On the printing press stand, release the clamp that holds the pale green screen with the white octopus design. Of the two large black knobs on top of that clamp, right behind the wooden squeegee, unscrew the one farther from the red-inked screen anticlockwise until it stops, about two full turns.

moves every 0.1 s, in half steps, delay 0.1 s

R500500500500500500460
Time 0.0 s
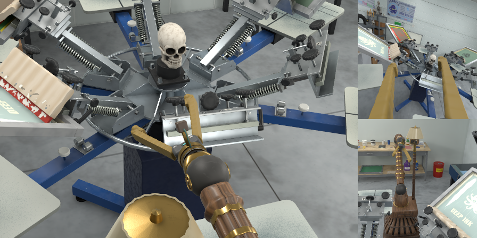C538 R500738564468522592584460538140

R497500506497500500460
R491502514494500500460
R482506527487498498500
R471510545480498496500
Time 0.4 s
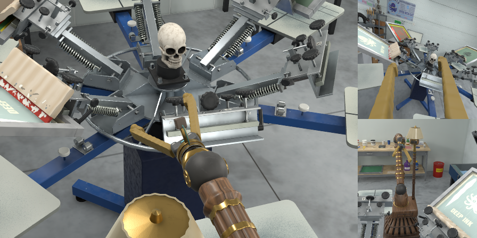C538 R499739566468525592583461539138

R462512562473498495460
R454516572471498494460
R451516577471498494464
R450516581471498494500
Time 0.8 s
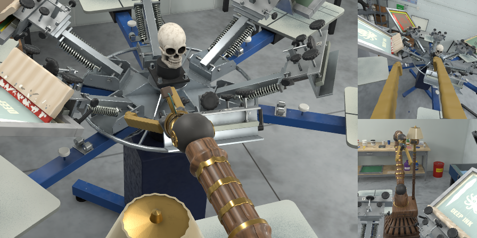C538 R490742580469544584581467548105

R450518581471498494500
R448518583473498495500
R448516585476496495500
R447518587476496495500
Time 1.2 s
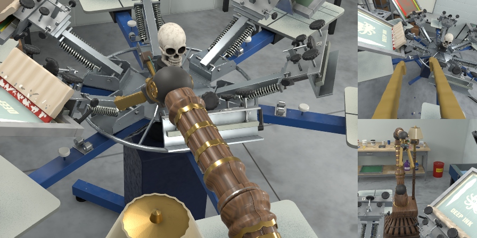C538 R479746598470563571579475556082

R448518588479496495500
R446520590482496495500
R445520591482498498500
R443522592483498499500
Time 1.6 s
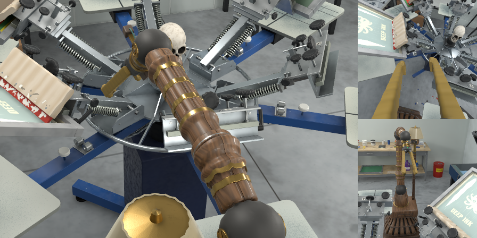C538 R467750618471576559577481561082

R445522594485496498500
R443522595486496499500
R440524598486496502500
R440526598486496502500
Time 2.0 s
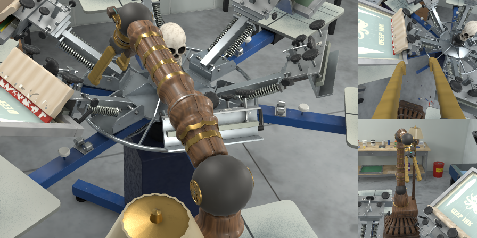C538 R455755639471583547575489565082

R439528596487494504500
R439530594487494506500
R439532591485496508500
R441536584484494509500
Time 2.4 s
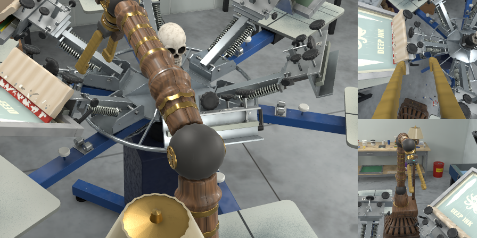C538 R441761660468588536573499569082

R444538575484494512500
R453536559481494515500
R463534539481494515500
R475526520485496513500
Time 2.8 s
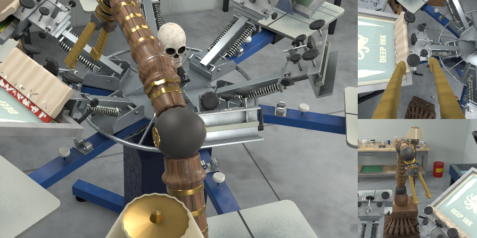C538 R430769675459589521569515571082

R487516506490496509500
R496508501494498505500
hold
hold
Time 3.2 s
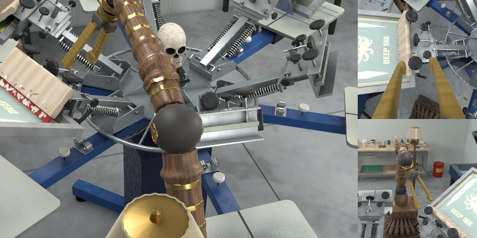C538 R427773677454588514567524571082

R497504500494496500500
R494510500486492497500
R490516501476488495500
R487518501471486494500
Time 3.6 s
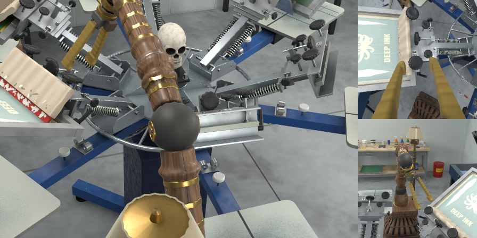C538 R426774677455589506564527572082

R489524502469484493500
R489524499469484493500
R487524498471486494500
R489524497475488496500
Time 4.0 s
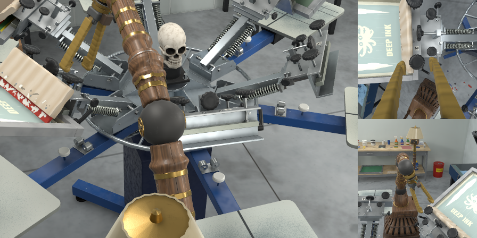C538 R423779677461590482558540571082

R489524494480490496500
R490526492487492498500
R490524492492496500500
R492520491
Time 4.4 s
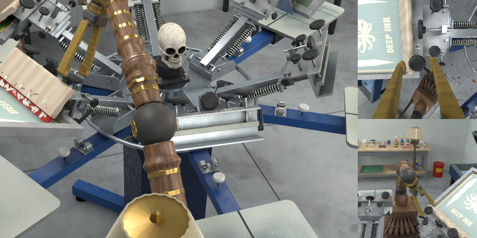C538 R421785676464588469555546569082

R493518493
R495510494
R497506497500500500472
R499502499
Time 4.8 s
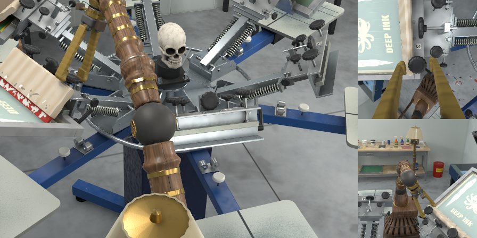C538 R420788675464588468555548569082

hold
hold
hold
hold
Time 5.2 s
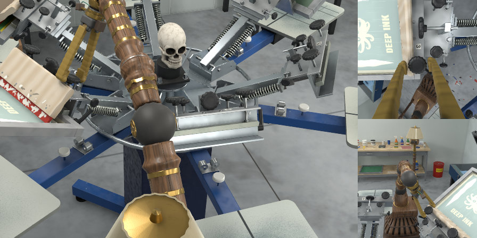C538 R420788675464588468555547569069

hold
hold
hold
hold
R500500500508480506500
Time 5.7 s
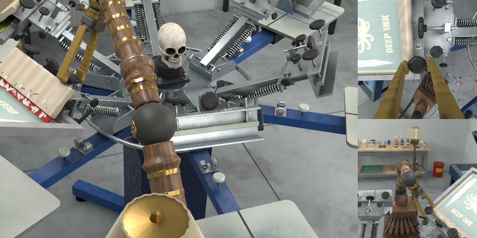C538 R420788675464588468555547569062

R500500500516458515500
R500500500525442521500
R500500500529430525500
R500500500531426528500
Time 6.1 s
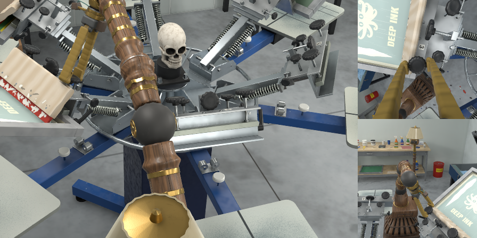C538 R420788675464588468529543585062

R500500500533424527500
R500500500533424527500
R501500501533426527500
R501500501531426528500
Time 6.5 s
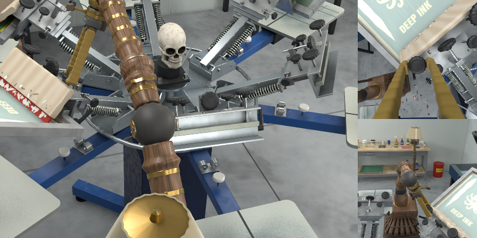C538 R420788675465588467469522592062

R501500501531424528500
R500500503534424528500
R500500503533426527500
R500500503531426528500
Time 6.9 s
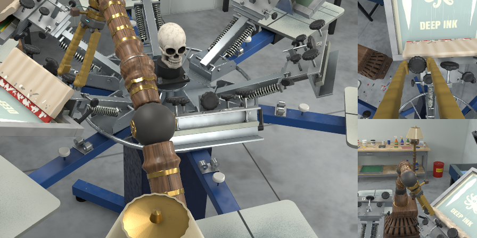C538 R420788674465588467421491561062

R501500501531424528500
R503500500531424528500
R503500500530424527500
R501500501530424527500
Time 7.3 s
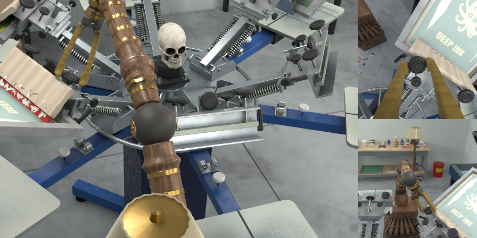C538 R419788675464588468407464505062

R501500501530424527500
R500500500533424527500
R500500500533424527500
R501500499531424525500
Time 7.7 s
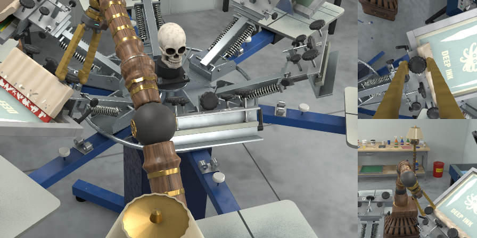C538 R419788675464587468431451446062

R501500499531424525500
R500498500533424527500
R499498501533426527500
R499498501533426527500
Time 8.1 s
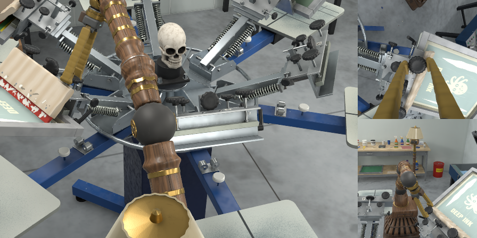C538 R420788675464587467484459410062

R500498500536424527500
R500498500534424528500
R500498500534426528500
R500498500534426528500
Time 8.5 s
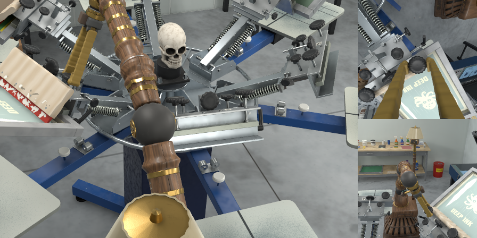C538 R420788675464587467544484412062

R500498500534426528500
R500498500531426528500
R500498500531426528500
R500498500531426528490
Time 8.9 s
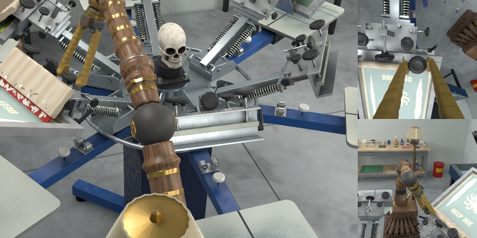C538 R420788675465588468585515449062

R500498500527434524500
R500498500522448521513
R500498500514468512500
hold
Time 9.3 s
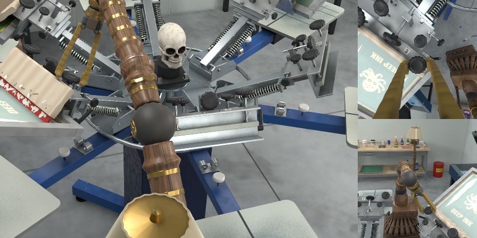C538 R420788675464588468593537499062

hold
hold
hold
hold
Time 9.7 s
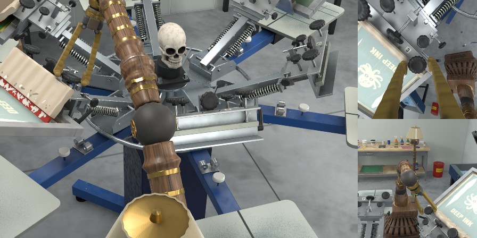C538 R420788675464588468592539505075

R501500499493514495500
R501500499485534487500
R500500500477554481500
R499500499473568476500
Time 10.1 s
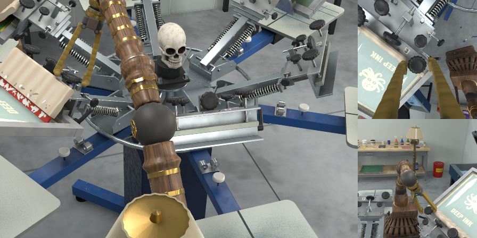C538 R420788675464588468593535491075

R500498500470576473500
R500498500469576472500
R500500500469576472500
R500500500469576472500
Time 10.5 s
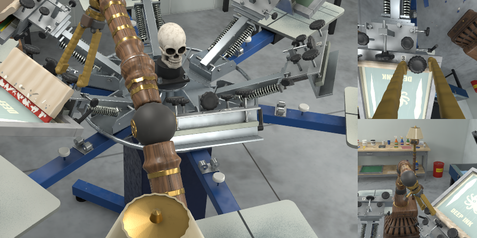C538 R420788675464588468577509437075

R501498499469576472500
R500500500469576472500
R500498500470576473500
R500500500470576473500
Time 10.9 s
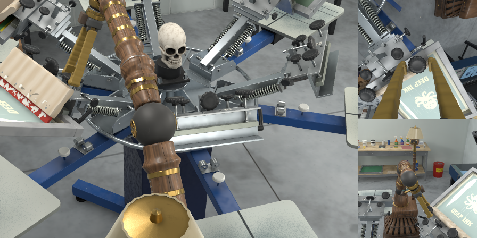C538 R420788675464588468528478407075

R501498499469576472500
R500500500469576472500
R500500500469574472500
R500500500469574475500
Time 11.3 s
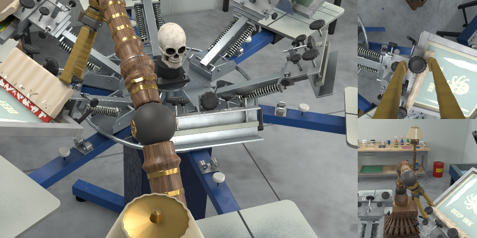C538 R420788675464588468467456416075

R500500500470576473500
R501498499469576472500
R499500499470574473500
R500500500474564478500
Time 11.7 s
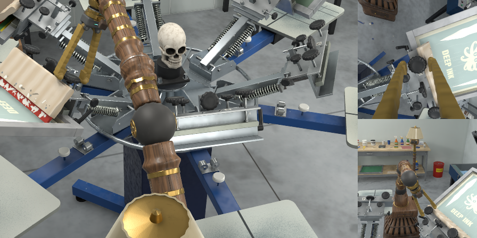C538 R420788675465588468420454461075

R500498500481548482500
R500500500489526491500
hold
R500498500500502500500
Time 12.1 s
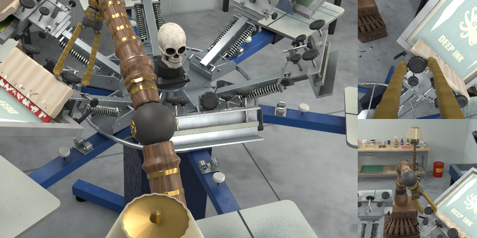C538 R419788675464588468407462500075

R500500500500500500479
hold
hold
hold
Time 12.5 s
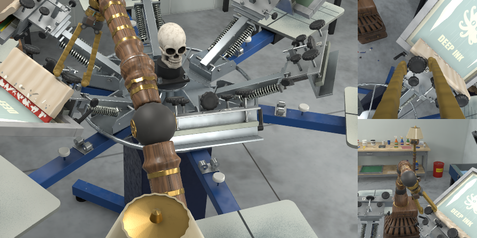C538 R420788675464588468407462500075

hold
hold
hold
hold
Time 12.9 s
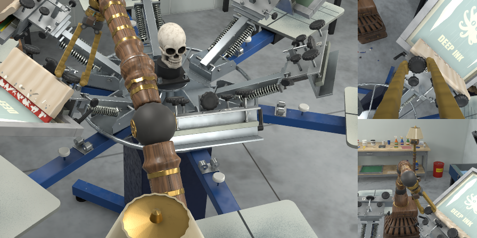C538 R420788675464588468407462500063

R500498500501498501500
R500498500508480506500
R500498500516460515500
R501498499525442521500
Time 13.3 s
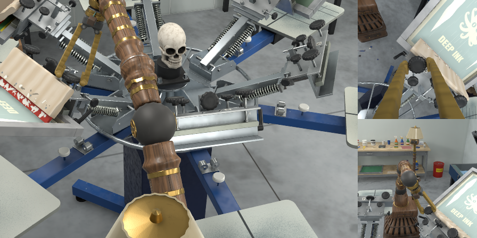C538 R419788675464588468408460494062

R501498499529428525500
R500498500530424527500
R500498500533422527500
R500498500533422527500
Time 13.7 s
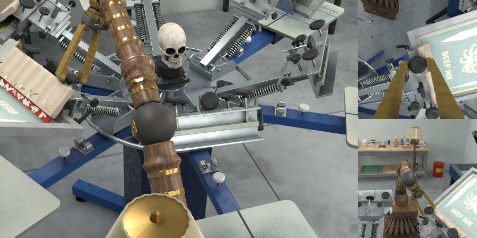C538 R420788675464587467433451444062

R500498500533424527500
R500498500533424527500
R500500500533424527500
R500500500536424527500
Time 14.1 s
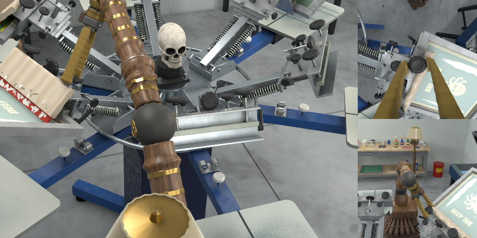C538 R420788675464587467487460409062

R500500500534424528500
R500498500534424528500
R499498501534424528500
R499498501534424528500
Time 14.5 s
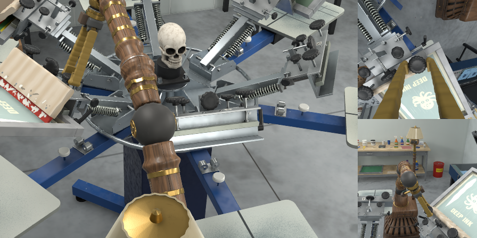C538 R420788675464587467548486413062

R500498500533424530500
R500498500533424530500
R500498500533424530500
R500498500531428528500
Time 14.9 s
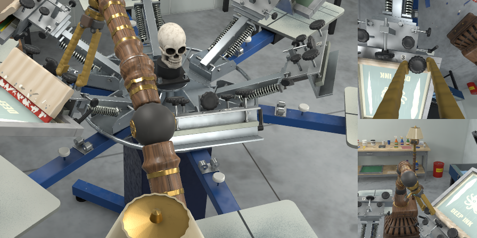C538 R420788675465588467587518454062

R500498500526440522500
R500498500518456516513
R500498500508476509500
R501498499503492503500
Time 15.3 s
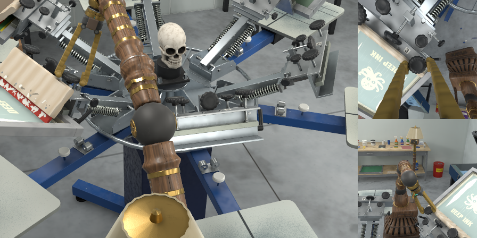C538 R419788675464588468592538501062

hold
hold
hold
R500500500
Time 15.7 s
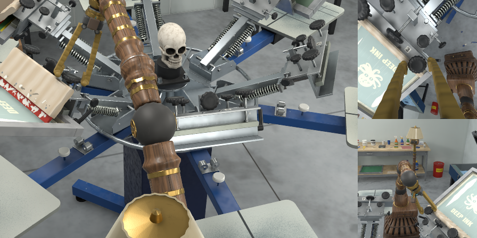C538 R420788675464588468592539505075

hold
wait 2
R500500500493518493500
R500500500485538487500
R500500500477556481500
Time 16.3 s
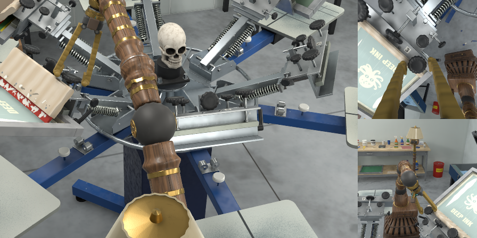C538 R420788675464588468593537499076

R500498500471570475500
R500498500470574473500
R500500500469574472500
R500500500469576472500
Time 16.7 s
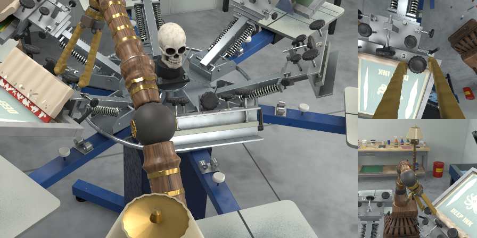C538 R420788675464588468584516449076

R500500500469576472500
R501498499470576473500
R500500500469576472500
R501498499469576472500
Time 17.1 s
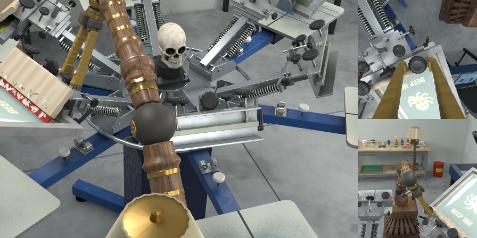C538 R420789675464588468542484410076

R500502500469576472500
R500498500470576473500
R500500500470574473500
R501498499469574472500
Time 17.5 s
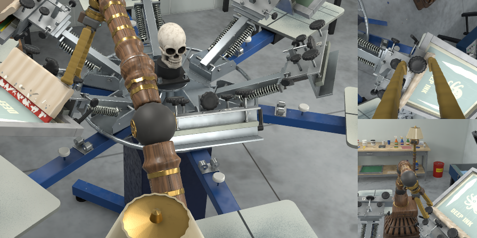C538 R420788675464588468481460410076

R500500500469576472500
R500500500470576473500
R500498500470576473500
R500498500469576472500
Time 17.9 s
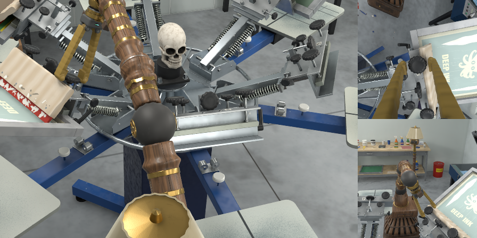C538 R420788675464588468429452448076

R500500500469576472500
R500500500470576473500
R500498500470576473500
R501498499469576475500
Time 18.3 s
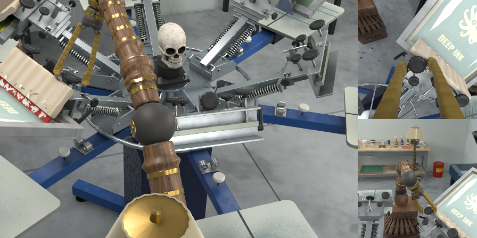C538 R420788675465588468407466509076

R500500500469574475500
R500498500474562478500
R500500500482544484500
R501498499492524491500
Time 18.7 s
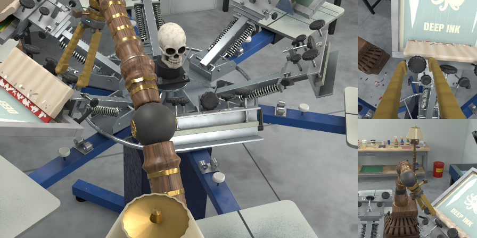C538 R420788675464588468424493565076

R500500500497508497500
hold
R500500500500500500478
hold
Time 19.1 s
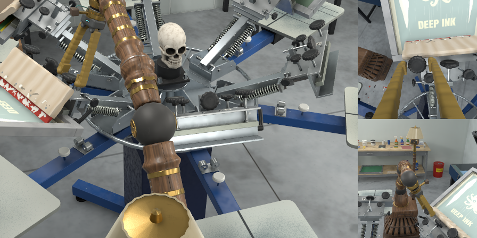C538 R420788675464588468429496570076

hold
hold
hold
hold
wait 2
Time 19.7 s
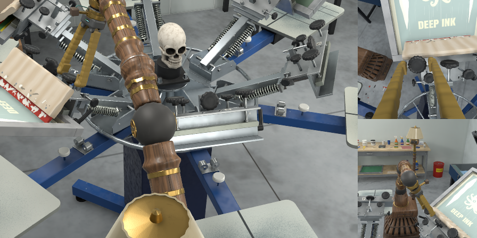C538 R420788675464588468429496570074

hold
hold
hold
hold
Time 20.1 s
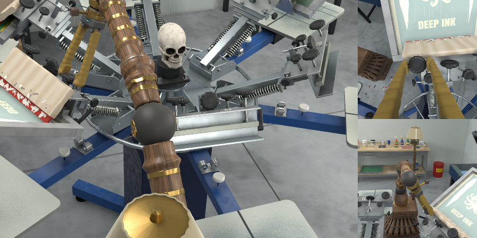C538 R420788675464588468429496570061

R500500500501496501500
R500500500507480507490
R500500500516462515500
R500500500525444521500
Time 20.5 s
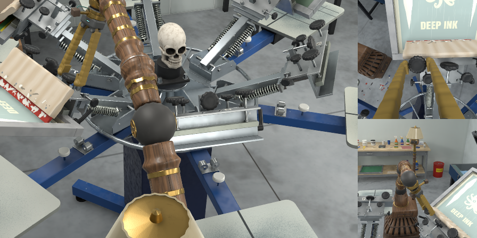C538 R420788675464588468422491562061

R500500500529430525500
R500500500530424527500
R500500500530424527500
R501500499531424525500
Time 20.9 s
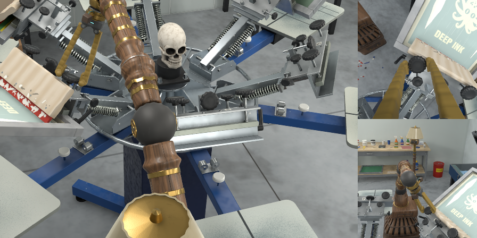C538 R420788675464587468407465512061

R501500499531424525500
R500500500531424525500
R500500500531424525500
R500500500534424526500
